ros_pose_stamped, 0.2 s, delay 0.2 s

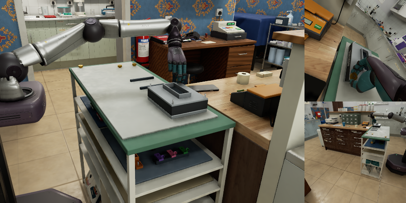R 712 -65 942, 0 -1 -100, -23 -97 1, 18, tips 14 30 124, 24 62 125, 6 63 125, -11 43 56, -22 42 51. Base. Camera 236 -1030 1294, 32 86 -40, 94 -34 2
pose: {position: {x: 0.7122, y: -0.0654, z: 0.9416}, orientation: {x: 0.993, y: -0.115, z: 0.002, w: 0.003}}
gripper: {position: 0.0177}
thumb: {thumb_x: 0.0144, thumb_y: 0.0300, thumb_z: 0.1239}
index: {index_x: 0.0236, index_y: 0.0623, index_z: 0.1255}
middle: {middle_x: 0.0062, middle_y: 0.0630, middle_z: 0.1253}
ring: {ring_x: -0.0105, ring_y: 0.0427, ring_z: 0.0560}
little: {little_x: -0.0222, little_y: 0.0420, little_z: 0.0512}
base: {forward: 0.0000, left: 0.0000, turn_left: 0.000}

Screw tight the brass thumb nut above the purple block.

pose: {position: {x: 0.7103, y: -0.0638, z: 0.9442}, orientation: {x: 0.970, y: 0.245, z: 0.000, w: 0.000}}
gripper: {position: 0.0303}
thumb: {thumb_x: 0.0142, thumb_y: 0.0228, thumb_z: 0.1242}
index: {index_x: 0.0246, index_y: 0.0711, index_z: 0.1258}
middle: {middle_x: 0.0064, middle_y: 0.0703, middle_z: 0.1257}
ring: {ring_x: -0.0105, ring_y: 0.0417, ring_z: 0.0580}
little: {little_x: -0.0222, little_y: 0.0410, little_z: 0.0522}
base: {forward: 0.0001, left: 0.0002, turn_left: 0.000}
